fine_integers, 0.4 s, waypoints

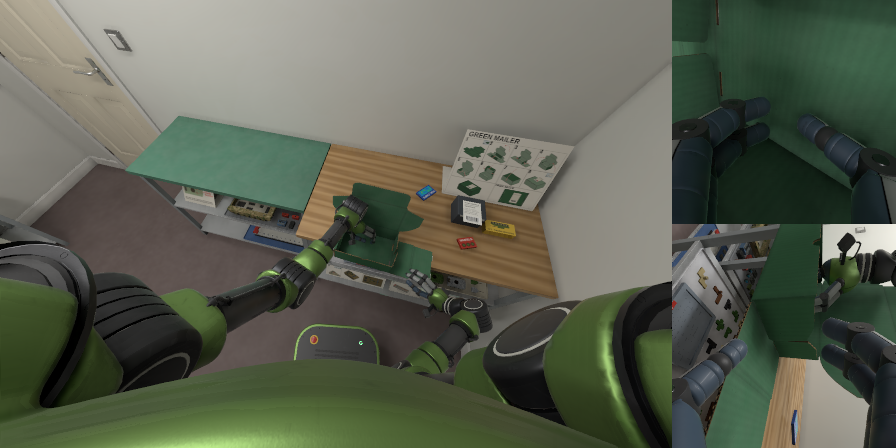R 355 -264 859, 66 72 -23, 15 17 97, 60, tips 0 -39 146, 12 38 147, -12 38 147. L 525 -105 828, -8 -57 -82, 13 80 -58, 21, tips 0 19 145, 12 -19 146, -12 -18 147. Base. Camera 93 3 1702, 50 3 -87, 7 -100 0
35543,-26405,85909,7820,20169,15913,5984,0,-3883,14555,1151,3816,14713,-1152,3805,14703,52534,-10475,82790,-2381,-29456,9404,2097,0,1934,14474,1151,-1903,14638,-1151,-1844,14653,0,0,0

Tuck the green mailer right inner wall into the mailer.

32595,-30737,77809,9279,17307,15582,6050,0,-3916,14556,1151,3849,14716,-1152,3838,14707,52362,-10078,81587,-2362,-29442,9268,5405,0,5254,14772,1151,-1940,14649,-1151,-1880,14664,3,20,3
